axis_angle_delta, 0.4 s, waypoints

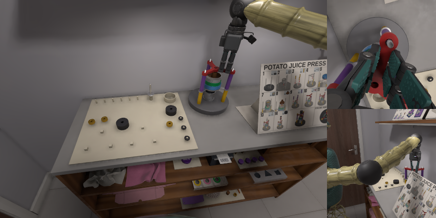R 760 -319 217, -1 0 -100, -90 43 1, 16. Base. Head -3 41. Camera 135 -5 526, 75 -4 -66, -5 -100 0

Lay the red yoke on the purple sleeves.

position: 0.0 0.1 -0.1; rotation: 0.05 -0.42 -0.90 0.4; gripper: 3.5
base: 0.0 0.0 0.0
